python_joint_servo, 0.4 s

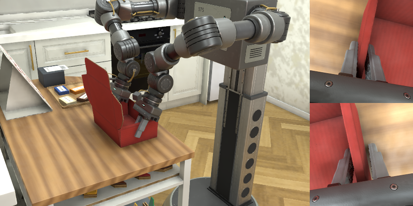R joints 92 13 -121 106 -61 -31 2, 541 -121 24, 43 -1 -90, -3 -100 0, 24. L joints 95 10 -123 106 -59 -32 2, 549 106 40, 48 -1 -88, -2 -100 0, 13. Torso joints 782. Base. Camera 1123 1066 657, -51 -76 -41, -83 56 1
right.servo_j([1.608, 0.231, -2.107, 1.847, -1.063, -0.547, 0.038])
right.gripper.move(0.024)
left.servo_j([1.657, 0.182, -2.141, 1.856, -1.036, -0.562, 0.042])
left.gripper.move(0.013)
torso.move(0.782)
base.move(0.000, 0.000, 0.000)

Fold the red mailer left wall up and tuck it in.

right.servo_j([1.582, 0.218, -2.129, 1.832, -1.054, -0.614, 0.048])
left.servo_j([1.644, 0.181, -2.144, 1.830, -1.024, -0.555, 0.028])
left.gripper.move(0.005)
torso.move(0.781)
